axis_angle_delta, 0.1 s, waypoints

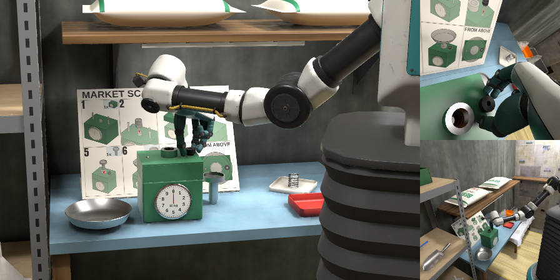R 520 -424 166, 1 0 -100, -39 -92 -1, 33, tips 15 23 124, 24 70 125, 6 71 125, -10 41 65, -21 40 59. Base. Camera 62 1148 620, 24 -94 -26, -97 -25 1

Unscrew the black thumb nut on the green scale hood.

position: -0.1 0.2 0.1; rotation: 0.01 0.03 -1.00 16.5; thumb: 0.0 0.0 0.0; index: 0.0 0.0 0.1; middle: 0.0 -0.1 0.0; ring: 0.0 0.0 0.1; little: 0.0 0.0 0.0
base: 0.0 0.0 0.0
